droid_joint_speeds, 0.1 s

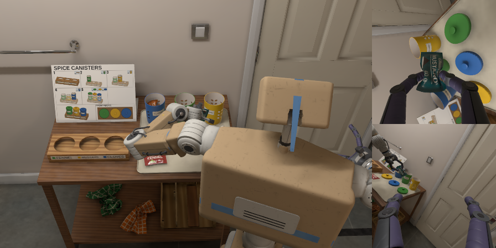R joints -19 48 8 141 -28 -3 120, 357 -179 374, 66 75 -7, 70 -57 43, 126, tips 0 -74 146, 0 74 147. L joints 6 54 -9 122 -48 -59 85, 454 413 216, 74 15 -66, -67 7 -74, 27, tips 0 20 146, 0 -24 147. Torso joints 599. Base. Camera -818 -2 1457, 67 25 -70, 36 -93 1

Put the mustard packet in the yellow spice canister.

[-0.01, 0.00, 0.01, 0.01, 0.00, 0.00, 0.00, 0.00, 0.000, 0.000, 0.000, 0.000, 0.000, 0.000, 1.25, -0.12, -0.61, -0.75, -0.56, 0.38, -1.71, 0.92, 0.000, 0.000, 0.000, 0.000, 0.000, 0.000, 0.000, 0.000, 0.000, 0.00]
